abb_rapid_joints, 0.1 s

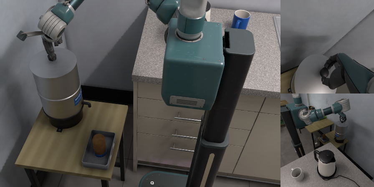R joints 111 32 -118 103 74 -93 127, 564 -146 375, 0 0 -100, 52 -85 0, 31, tips 14 25 124, 24 71 125, 7 71 125, -10 43 56, -22 42 51. Torso joints 769. Base. Camera 84 771 1189, 9 -68 -72, -99 -15 2
MoveAbsJ [111.4,31.7,-117.5,102.6,74.4,-92.6,127.0], vmax, fine, tool0;
g_MoveTo 31.1;
Set_thumb [14.5,25.1,124.2];
Set_index [23.7,71.2,125.5];
Set_middle [6.9,71.2,125.3];
Set_ring [-10.0,43.4,55.6];
Set_little [-21.8,41.8,51.1];
Set_torso [769.3];
Set_base [0.0,0.0,0.0];

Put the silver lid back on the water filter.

MoveAbsJ [115.2,32.8,-115.5,103.8,77.5,-95.7,125.0], vmax, fine, tool0;
g_MoveTo 50.5;
Set_thumb [14.5,12.6,124.2];
Set_index [23.7,81.8,125.5];
Set_middle [6.9,81.8,125.3];
Set_ring [-10.0,41.4,59.6];
Set_little [-21.3,39.3,53.6];
Set_base [-0.1,0.0,0.0];
